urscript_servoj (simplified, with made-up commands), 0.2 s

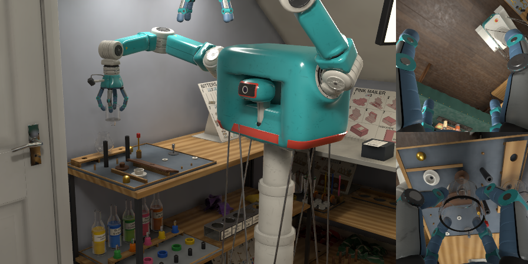R joints 42 101 -42 109 -79 85 -28, 365 -500 1117, 1 0 -100, -64 -77 0, 50, tips 0 -32 123, 32 0 123, 0 32 123, -32 0 123. L joints 137 35 -131 28 -30 116 -77, 504 240 1464, 0 0 -100, 0 -100 0, 126, tips 0 73 123, 73 0 123, 0 -73 123, -73 0 123. Torso joints 559. Base. Camera 1269 1217 1493, -59 -77 -24, -80 60 0
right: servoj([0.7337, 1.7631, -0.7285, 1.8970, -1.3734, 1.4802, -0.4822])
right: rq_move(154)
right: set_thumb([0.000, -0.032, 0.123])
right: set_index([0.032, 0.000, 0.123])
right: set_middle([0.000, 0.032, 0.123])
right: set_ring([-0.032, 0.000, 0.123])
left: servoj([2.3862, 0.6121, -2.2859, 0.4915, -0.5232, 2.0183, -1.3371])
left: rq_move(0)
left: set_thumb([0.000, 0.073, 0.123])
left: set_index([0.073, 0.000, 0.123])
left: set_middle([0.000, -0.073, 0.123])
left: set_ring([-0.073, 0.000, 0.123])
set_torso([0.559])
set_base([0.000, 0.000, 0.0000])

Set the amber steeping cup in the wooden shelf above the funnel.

right: servoj([0.7365, 1.7592, -0.7245, 1.9381, -1.3785, 1.4794, -0.4289])
right: rq_move(183)
right: set_thumb([0.000, -0.020, 0.120])
right: set_index([0.015, 0.000, 0.118])
right: set_middle([0.000, 0.015, 0.117])
right: set_ring([-0.016, 0.000, 0.118])
set_base([0.000, 0.000, 0.0005])
